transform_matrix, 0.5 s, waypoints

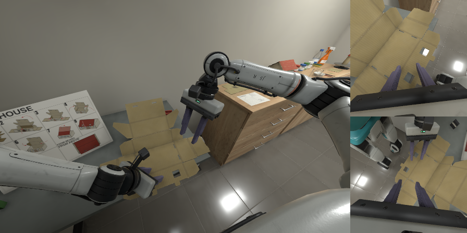R 409 -186 196, -5 25 -97, 91 40 6, 47. L 388 -28 34, 32 -39 -86, -79 -62 -1, 53. Base. Camera 150 -30 540, 72 -28 -64, -36 -93 0
right matrix: -0.403 0.914 -0.050 0.409 0.880 0.402 0.252 -0.186 0.251 0.057 -0.966 0.196; gripper: 0.047
left matrix: 0.525 -0.787 0.324 0.388 -0.681 -0.617 -0.395 -0.028 0.511 -0.013 -0.860 0.034; gripper: 0.053
base: 0.000 0.000 0.000

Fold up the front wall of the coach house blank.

right matrix: -0.842 0.540 -0.022 0.358 0.539 0.842 0.038 -0.165 0.039 0.020 -0.999 0.140; gripper: 0.040
left matrix: 0.222 -0.967 0.121 0.478 -0.860 -0.253 -0.443 -0.003 0.459 -0.006 -0.888 0.034; gripper: 0.035
